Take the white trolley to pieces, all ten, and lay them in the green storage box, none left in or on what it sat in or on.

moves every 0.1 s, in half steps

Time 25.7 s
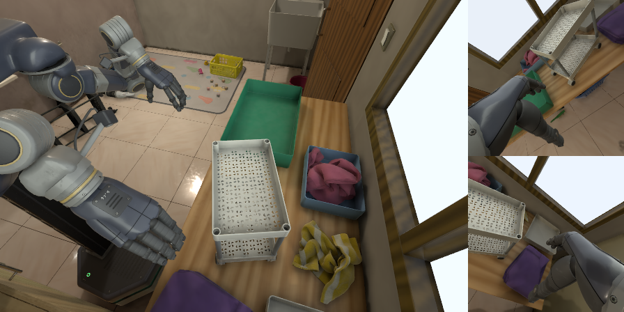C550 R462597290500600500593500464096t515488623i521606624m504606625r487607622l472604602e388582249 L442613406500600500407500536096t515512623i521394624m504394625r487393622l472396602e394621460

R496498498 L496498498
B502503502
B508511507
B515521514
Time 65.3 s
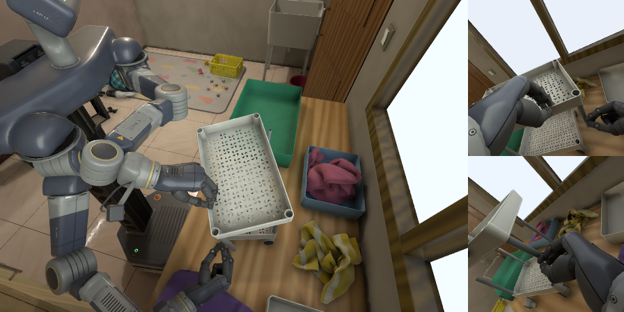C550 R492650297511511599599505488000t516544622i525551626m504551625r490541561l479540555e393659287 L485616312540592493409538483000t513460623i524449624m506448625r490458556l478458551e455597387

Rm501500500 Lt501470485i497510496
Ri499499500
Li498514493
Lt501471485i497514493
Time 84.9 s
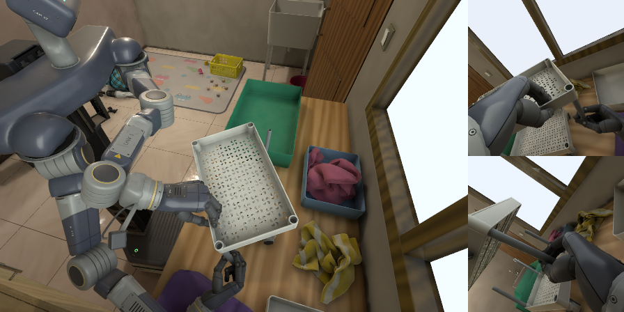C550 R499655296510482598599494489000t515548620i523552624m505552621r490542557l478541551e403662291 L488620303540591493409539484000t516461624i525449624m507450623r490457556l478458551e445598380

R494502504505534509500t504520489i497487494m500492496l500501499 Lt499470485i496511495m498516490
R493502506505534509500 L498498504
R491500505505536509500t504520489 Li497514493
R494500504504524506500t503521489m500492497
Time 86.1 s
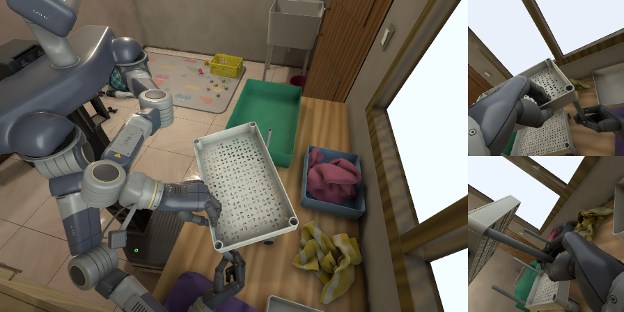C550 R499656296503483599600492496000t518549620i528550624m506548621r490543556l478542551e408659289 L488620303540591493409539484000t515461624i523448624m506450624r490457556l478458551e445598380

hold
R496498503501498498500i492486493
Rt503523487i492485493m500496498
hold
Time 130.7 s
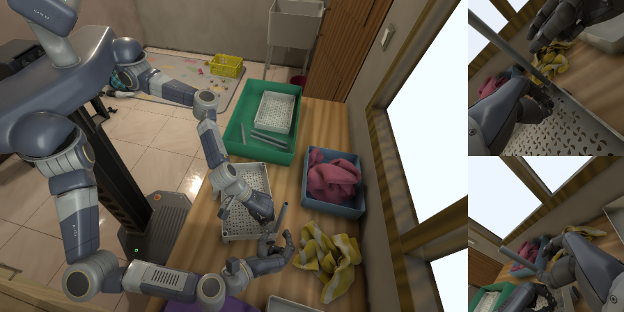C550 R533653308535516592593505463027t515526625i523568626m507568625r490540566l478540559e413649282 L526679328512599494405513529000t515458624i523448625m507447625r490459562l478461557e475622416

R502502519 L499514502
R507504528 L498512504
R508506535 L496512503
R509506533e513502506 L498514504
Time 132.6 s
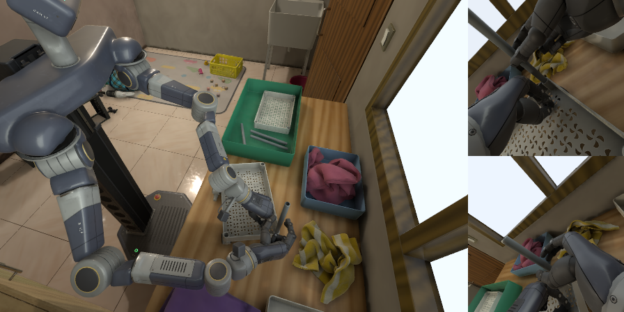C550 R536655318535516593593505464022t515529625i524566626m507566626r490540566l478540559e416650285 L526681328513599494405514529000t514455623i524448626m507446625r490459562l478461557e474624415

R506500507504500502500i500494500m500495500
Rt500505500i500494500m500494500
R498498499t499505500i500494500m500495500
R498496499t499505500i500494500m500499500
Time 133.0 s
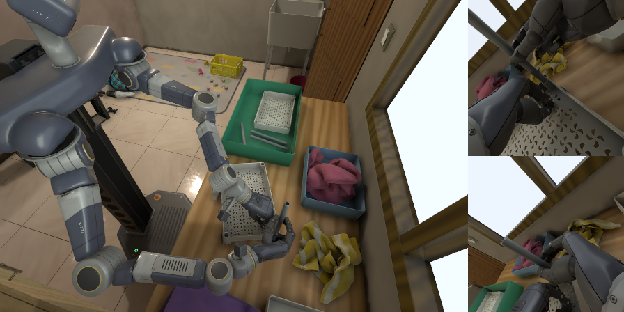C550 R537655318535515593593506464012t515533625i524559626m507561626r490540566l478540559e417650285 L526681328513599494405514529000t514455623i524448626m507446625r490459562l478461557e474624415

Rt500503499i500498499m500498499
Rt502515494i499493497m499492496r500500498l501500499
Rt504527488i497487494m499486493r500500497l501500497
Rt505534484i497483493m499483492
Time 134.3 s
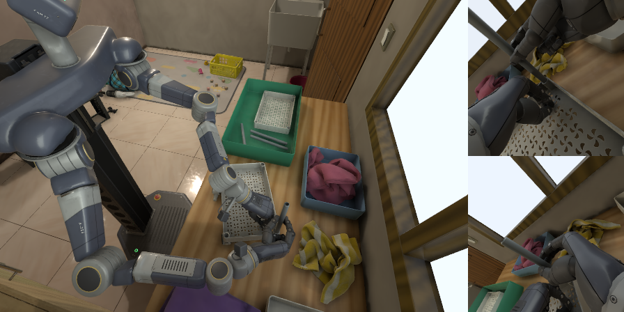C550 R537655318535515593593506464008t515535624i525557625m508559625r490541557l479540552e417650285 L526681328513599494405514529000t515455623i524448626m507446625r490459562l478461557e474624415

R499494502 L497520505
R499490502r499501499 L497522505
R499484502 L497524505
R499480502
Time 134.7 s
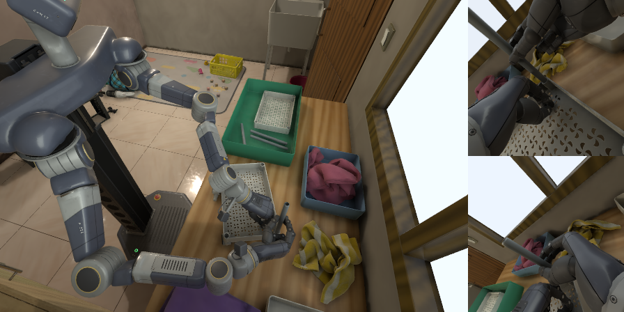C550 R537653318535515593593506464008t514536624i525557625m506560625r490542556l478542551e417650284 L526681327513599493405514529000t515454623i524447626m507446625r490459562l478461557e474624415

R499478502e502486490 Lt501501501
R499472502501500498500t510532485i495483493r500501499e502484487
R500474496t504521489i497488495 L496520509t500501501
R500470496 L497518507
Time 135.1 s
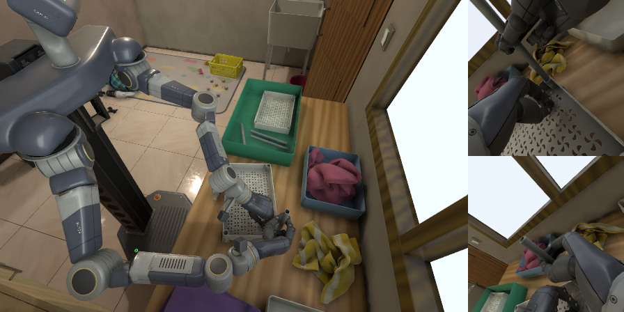C550 R537648319534514593593506464000t515547620i523552624m505552622r490542556l478542551e417647282 L526681327513599493405515529000t516453623i524446626m507445625r490459562l478461557e474624415

R500472496t504521489m500491496r500501500 L497514505
R499474497t504521489 L497512507
R499482497 L497510507
R499492497t504522489i495488495m499490495
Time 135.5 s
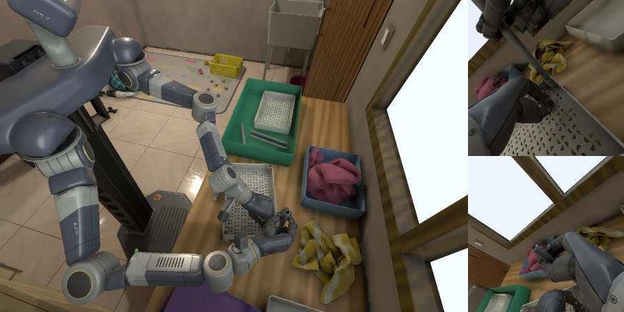C550 R537642318535514593593506464000t515548620i525551624m506552623r490543556l478542551e417644280 L526681327513599494405514529000t516453623i524446626m507445626r490459562l478461557e474624415

hold
Ri496487494m499489494
Rt504522488i498485493
Ri498484493
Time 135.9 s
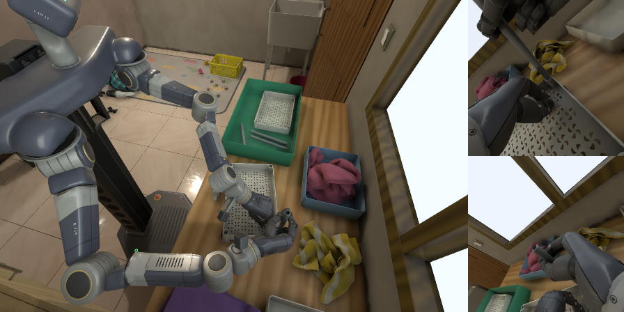C550 R537642318535514593593506464000t517548621i524552625m509551623r490543556l478542551e417644280 L526681328513599494405514529000t516454623i524446626m507446626r490459562l478461557e474624415

R499500502t502523487
Rt502524487
Rm497489494
hold
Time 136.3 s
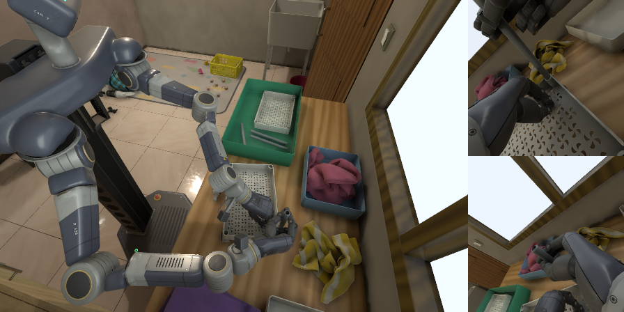C550 R537642318535514593593506464000t517548621i528550624m509551623r490543556l478542551e417644280 L526681328513599494405514529000t516454623i524446626m507446626r490459562l478461557e474624415

Rt501523487
Rt500511495i496494498m498495498
R501498503t500499500i500501500m500501500
R503500504t500498500i500501500m501502500
R503500504t500498500i501502499m501503499
R503500504t500497500i501503499m501504499 L497504505
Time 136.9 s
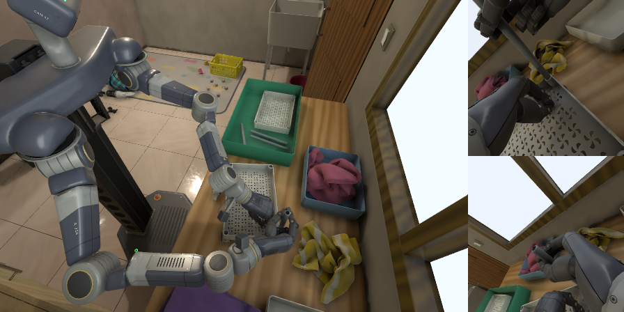C550 R538642318535514593593506464000t518546621i528552624m509553623r490543556l478542551e417644280 L526681328513599494405514529000t515454623i524446626m507446626r490459562l478461557e474624415

R504500506t499489501i501510500m500509500r500498502l500499501 L497496505e502490496
R503506504t497478502i499514501m500514502r500497504l501497503 L504488500
R496516498500498500500t497477502i497513501r500498506l501498505 L514486493
R494526495501496498500t498488502i497508501m498507502l500499503 L516490490501498503500
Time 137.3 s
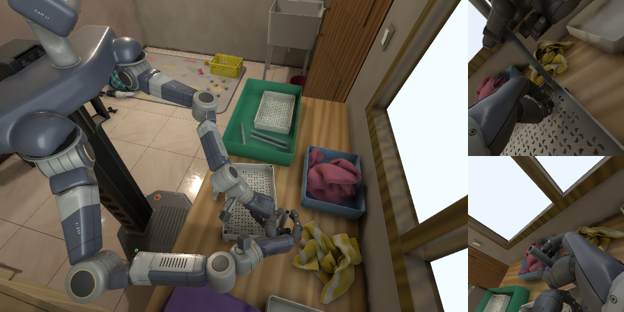C550 R538644318534514593593506465023t515527623i528565625m509566624r490540560l479539554e418645281 L528680327512599494405513529000t515456624i524448626m507447625r490459562l478461557e474622414

R494532490499496497500t500497501i497504501m498503501r500500503l500500502 L513500491
R494536490499496497500i498502500r500500502l500500502 L509508495
R494536488501496498500m499501500r500500502e506514512 L502512501
R494532490501496498500i499500500r500500502e506510510 L498514504
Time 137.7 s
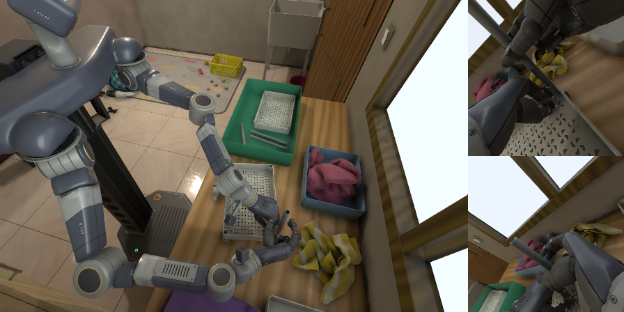C550 R537652315532514594594505467030t515524624i524569625m507569625r490540563l478539557e418649284 L530681325511599495405512528000t515455624i524448626m507447625r490459562l478461557e472622410

R494526493r500500502l501500502 L496518503
R495518496498498499500r500500502 L496524503
L497528505
Rl500500501 L497534505
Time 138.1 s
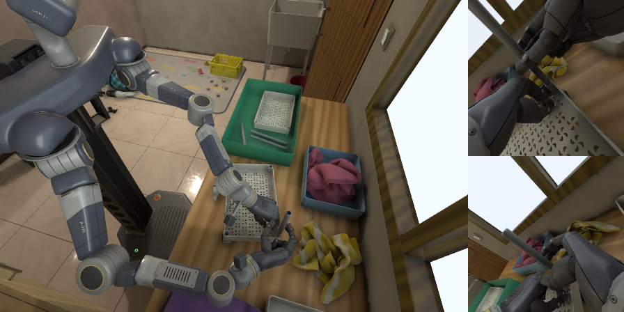C550 R536656314530514594595503469030t515524624i524569625m507569625r490540566l479539559e419650286 L530681325512599494405513528000t515453623i524447626m507446625r490459562l478461557e472623409

L497536505
L497538507
hold
hold
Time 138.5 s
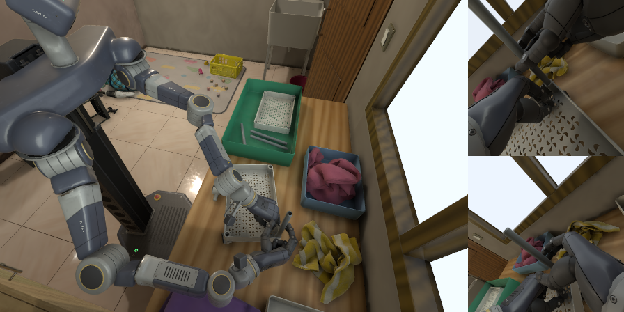C550 R536656314530514594595503469030t515524624i524569625m507569625r490540566l479539559e419650286 L530681325513599494405514528000t515453623i524446626m507445625r490459562l478461557e471623409

hold
hold
R504500500
hold
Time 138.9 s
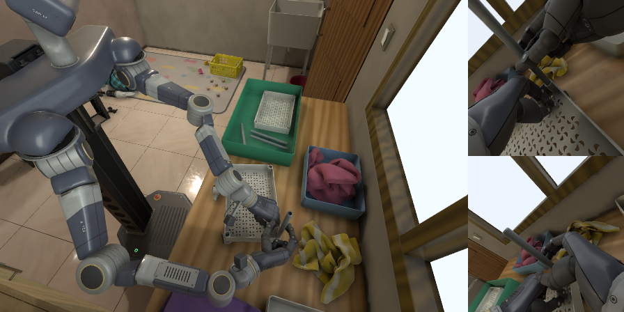C550 R536656314530514594595504469030t515524624i524569625m507569625r490540566l479539559e419650286 L530681325513599493405514528000t515453623i524446626m507445625r490459562l478461557e471623409

hold
R502502501
hold
hold
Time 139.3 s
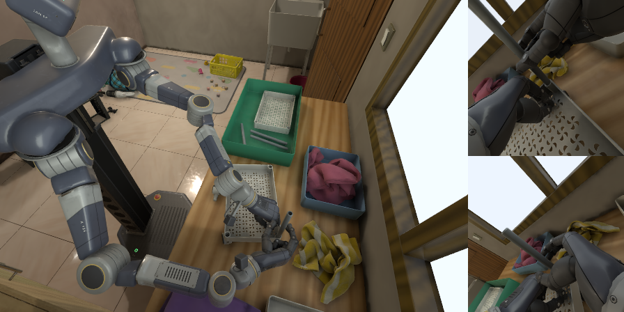C550 R537656314530514594595504469030t515524624i524569625m507569625r490540566l479539559e420650286 L530681325513599493405514528000t515453623i524446626m507445625r490459562l478461557e471623409

hold
hold
R507496494507500499500t500502500i500497500m500497500
R510494487513500500500t500505499m500498499
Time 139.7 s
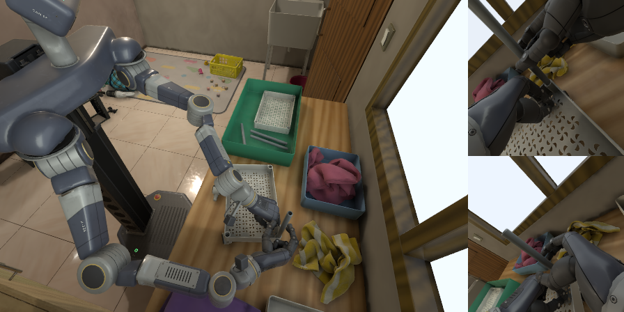C550 R537656313530512595595504469029t515524624i524569625m507569625r490540566l479539559e420650286 L530681325513599493405514528000t515453623i524446626m507445625r490459562l478461557e471623409

R509498491509500500500t501515496i499493498m499493497r500500498l500500498
R504498497t500504500i500495500m500495500r500500501l501500500
R501498503i500496500m500497501r500500501l500500501
R502498501t499493502m500498502
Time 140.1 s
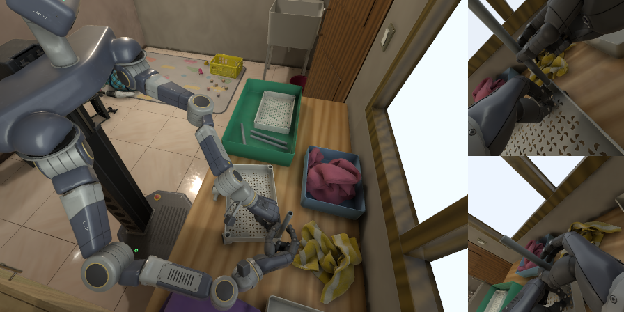C550 R538655312531508595595505469017t515531624i524563625m506563625r490540566l479539559e421651287 L530681324513599493405514528000t515453623i524446626m507445625r490459562l478461557e471623409

R502498501i500496500m500496501
R502498501t500496500i500496500m500495500
Ri500496500m500495500
Ri500495500m500494500
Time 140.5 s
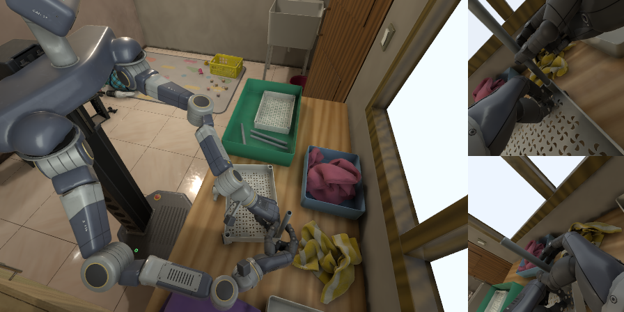C550 R538654312531508595595505469018t515526624i524558625m506559626r490541566l478539560e422650287 L530681325513599493405514528000t515453623i524446626m507445625r490459562l478461557e471623409

Rm500494500
Ri500495500m500494499
Ri500495500m500500499
Rt501510498i499497498m499495497r500500499l501500499
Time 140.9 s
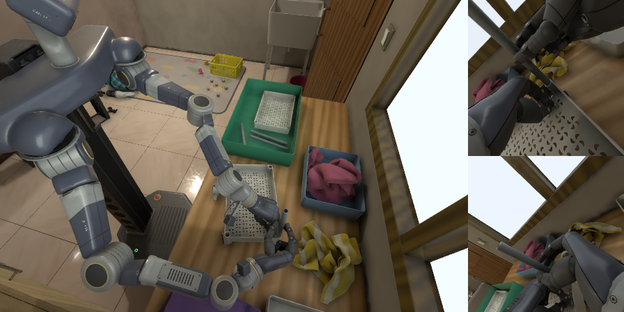C550 R538654312531508595595505469013t515525624i524553626m507554626r490541566l478539560e422650287 L530681325513599493405514528000t515453623i524446626m507445625r490459562l478461557e471623409

R500502500t502523494i498492496m499489494r500500497l501500497
Rt503533488i496487493m499484492
R500502500t503532487m499484491r500500497l501500497
Rt504532487i496485493m499482491r500500497l501500497
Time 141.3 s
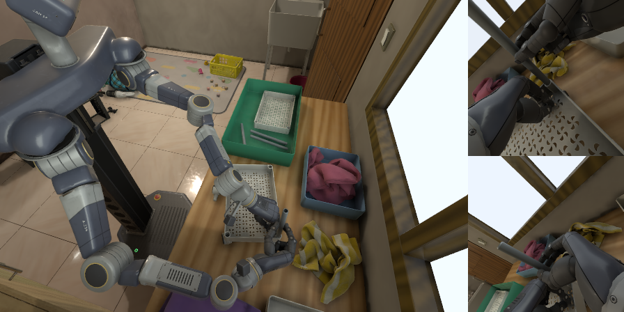C550 R538654312530508595595504469009t514529624i522552624m504553625r490540563l479539557e421650287 L530681325513599493405514528000t515453623i524446626m507445625r490459562l478461557e471623409

Rr500500497
Rr500500497l500500498
Rt504532487r500500497l500500498
hold
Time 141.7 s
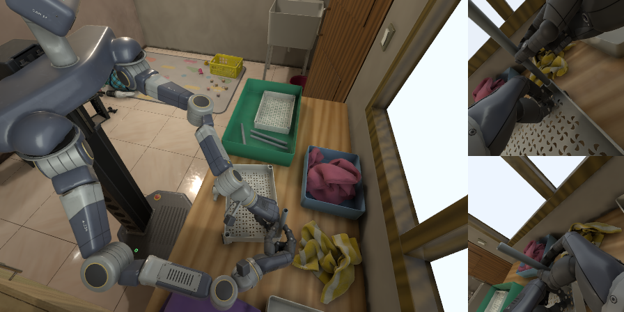C550 R538654312531508595595504469008t514528624i517551624m506552625r490540560l479539554e421650287 L530681325513599493405514528000t515453623i524446626m507445625r490459562l478461557e471623409

R503502504498500504500t503532487m498484490r500501497l500501498
R508498506494500508500t503531488i503487495m498485491
R508494506493500510500t502530488i503488495
R505486504t502529489i501489495r499501499l500501499
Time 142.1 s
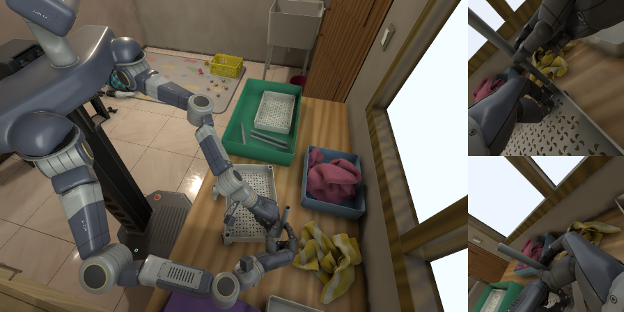C550 R539654313530512595595508469008t514528624i524550624m508552625r491541557l479540552e422648285 L530681324513599493405514528000t515453623i524446626m507445625r490459562l478461557e471623409

R501478503i497493497
R500474500t505527489i497491495m496488493r499501499l500501499
R501474503t503512495i499497498m498495497r500501499
R501464503t503515495i499493498m498493497r500501500l500501500e498480486
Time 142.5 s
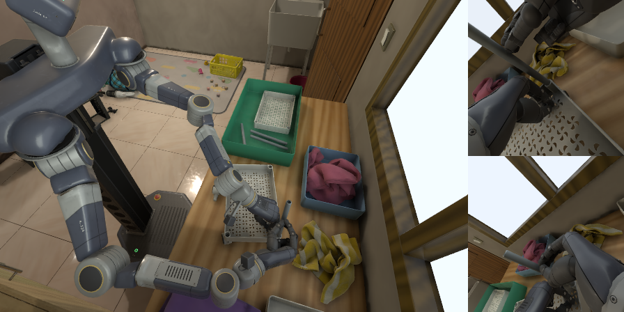C550 R539649313530513595595508469000t514539621i522546622m507547622r490542556l478541551e422646283 L530681325513599493405514528000t515453623i524446626m507445625r490459562l478461557e471623409

R501464503t501499503i501504503m499503503r500498510l501498509e499478484
R502472501r500498510e501484489
R501486498t501501502
R500496500t500504501l500500502
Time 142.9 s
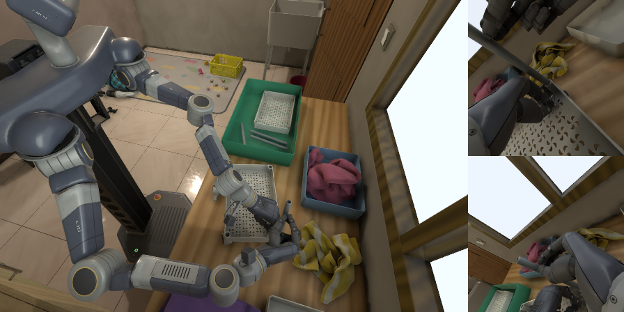C550 R539643313530513594595508469000t515538624i523550625m507550625r490540566l479539560e421642281 L530681325513599493405514528000t515453623i524446626m507445625r490459562l478461557e471623409

Rt500505500
Rt501506498i499497499m500497498 L502500501500500500500
Rt502515494i498493497m499493496r500500497l500500498
Rt501511496i499494498m499495497
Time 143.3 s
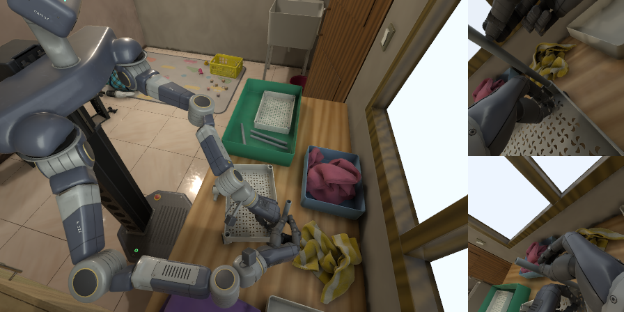C550 R539643313530512595595509469000t515542624i523550625m507550625r490540566l479539559e421643281 L531681324513599493405514528000t515455624i524447626m507446625r490459562l478461557e472623409

Rt501511496i499494498m499495497r500500497l501500497
Rt501512496m499495497r500500497l501500497 L493504506
Rt501511496r500500497
Rt500502499i499499499m500499499r500500497l501500498
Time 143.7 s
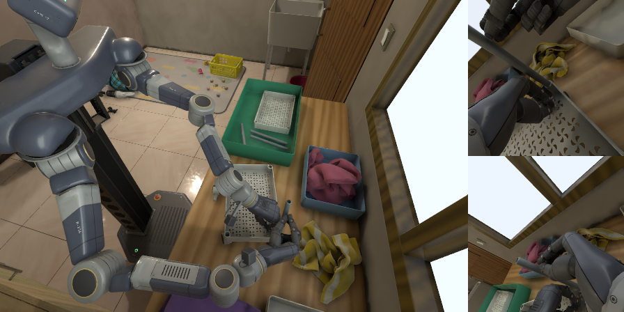C550 R539642313530513594595508469000t515543624i524549625m505549624r490540561l479539556e421642281 L531681324513599493405514528000t515455624i524447626m507446625r490459562l478461557e472623409

Rt500501499m501500500r500501498l500501498
Ri500499500
Ri500499500m500499500
R497500501t501503499i499498499r500501500
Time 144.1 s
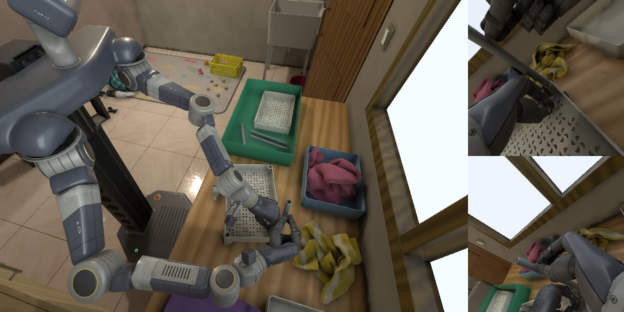C550 R539643313530513595595508469000t515541624i524550626m506550625r490541560l479540554e421642281 L531681324513599493405514528000t515455624i524447626m507446625r490459562l478461557e472623409

R496506494496502498500i499498499m500498499l500500501 L496506503
R493514488492502498500m500499499r500500501 L496508503
R489524490488502497500t500498500i500504500m500504500r500500502l500500502 L496512503
R486532496486504496500t500490501i502512501m500513501l500499504 L496514505
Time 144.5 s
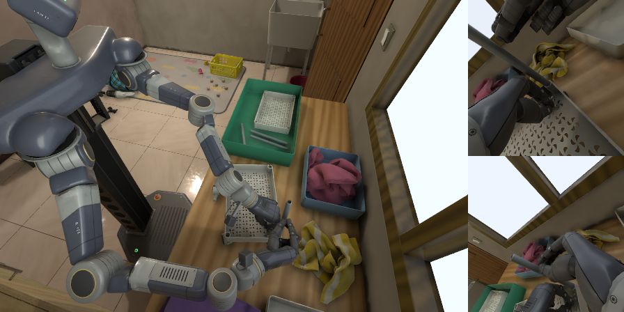C550 R538646311532517593594505467000t515541624i524550625m506551625r490541561l478540555e419644281 L531681324513599493405515528000t515454623i524447626m507446625r490459562l478461557e472623409

R488532501486504496500t500485501i501513500m500515500r500500502 L496518505
R491526505490502498500i500515500m500514500r500500502l501499503 L496520505t500502500i500503499
R496514505494500499500t500492500m500508500r500500502 L496522505t500501500
R499504502r500500502 L496524505
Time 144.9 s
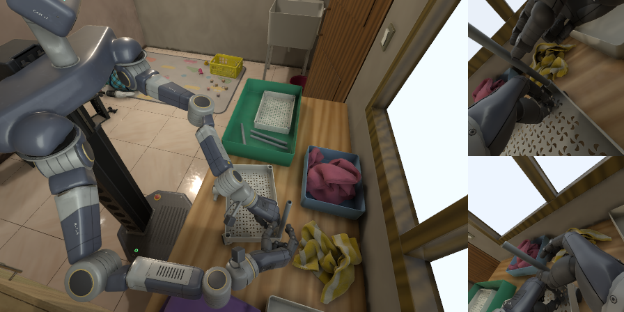C550 R536652311534524591594501465025t515526625i524567625m506567625r490541563l479539559e416646282 L531681324514599493405515528000t515454623i525447626m507446625r490459562l478461557e471623409

Rr500500502l500500501
Li499503499
Rr500499501
Rr500499501
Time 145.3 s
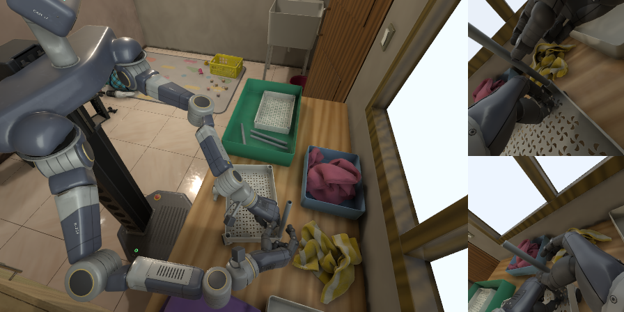C550 R536652311533524591594501465028t515525624i524568625m506568625r490541565l479539560e417646282 L531681324514599493405515528000t515454623i525447626m507446625r490459562l478461557e471623409

hold
hold
R500498500
hold
hold
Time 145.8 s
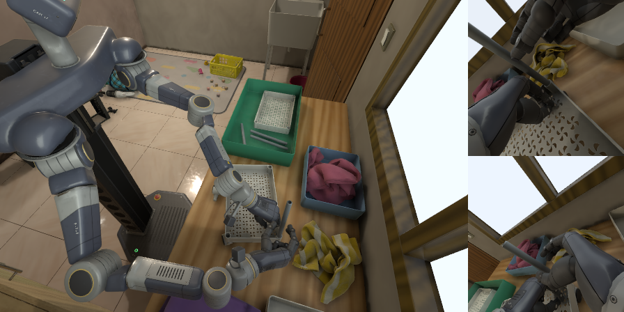C550 R536652311533524591594501465028t515525624i524568625m506568625r490540566l479539560e417646282 L531681324514599493405515528000t515454623i525447626m507446625r490459562l478461557e471623409

R501500503
R506504512
R510508520
R513510524
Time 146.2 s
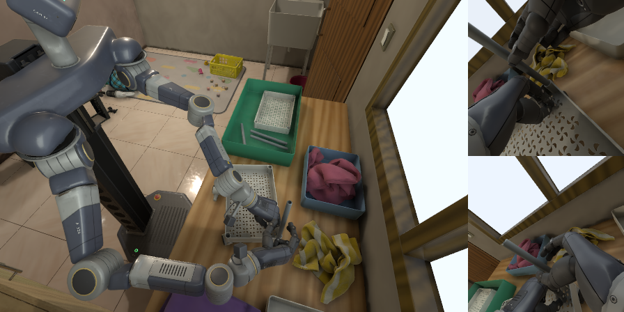C550 R537653314533524591594501466028t515525625i524568625m506568625r490540566l479539560e418647282 L531681324514599493405515528000t515454623i525447626m507446625r490459562l478461557e471623409

R511508523502502501500t500505500i500496500m500496500e510498502
R507504514m500495500e504496500
R502500505500500500500t500505500i500495500m500495500
R499498502t500505500i500495500m500495500
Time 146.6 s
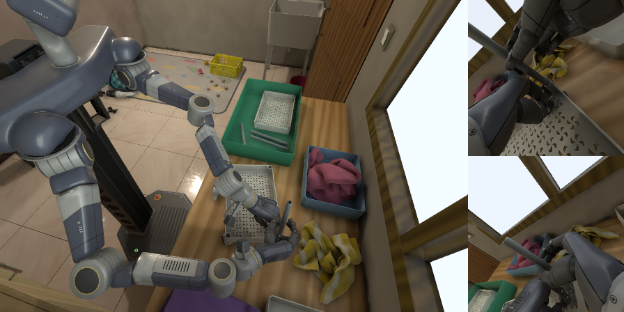C550 R538653316534523591594501465018t515530625i524564625m506563625r490540566l479539560e419647283 L531681324514599493405515528000t515454623i525447626m507446625r490459562l478461557e471623409

Rt500504500i500495500m500495500
R500496500t500505500i500495500m500495500
Rt500505500i500495500m500500499
R501498503t500500499i500495500
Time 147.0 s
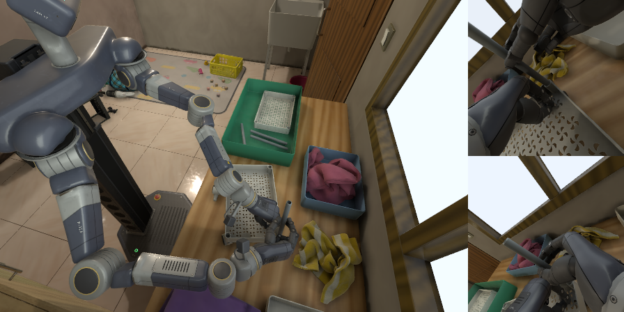C550 R538653316534523591594501465012t515533625i524559626m506561625r490540566l479539560e419646283 L531681324514599493405515528000t515454623i525447626m507446625r490459562l478461557e471623409

Rt501508498i499497499m500495498
Rt502519493i498492497m499489497r500500498l500500498
Rt504530487i497487494m499485494r500500497l501500497
Rt505532486i497486494m499485493
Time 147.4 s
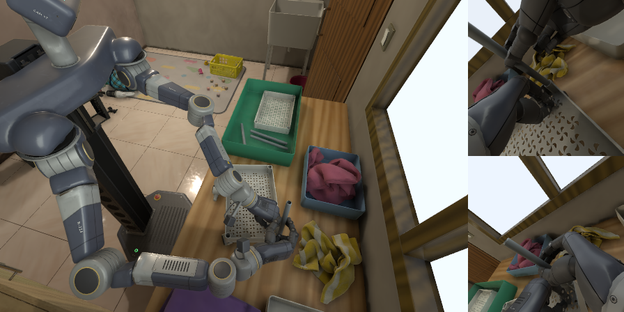C550 R538653316534523591594501465009t514534624i523558625m506559625r490540564l479539558e419646283 L531681324514599493405515528000t515454623i525447626m507446625r490459562l478461557e471623409

R500496500r500500497l501501497
R500494500i498486494r500500497
R500490500m499485493l500500498
R499488502r500500497l500500498
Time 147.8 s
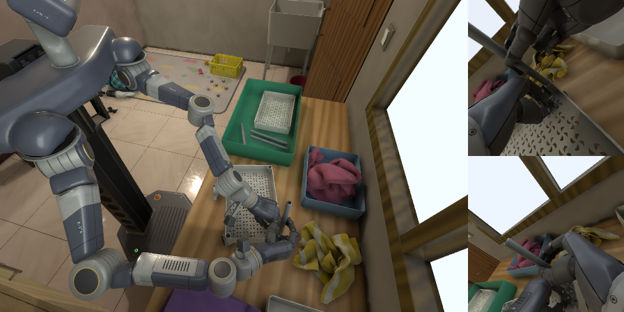C550 R538652316534524591594501465008t514535624i524558625m507559625r490540561l479539555e419646282 L531681324514599493405515528000t515454623i525447626m507446625r490459562l478461557e471623409

R499488502
Rr500501497l500501498
R497490501
hold
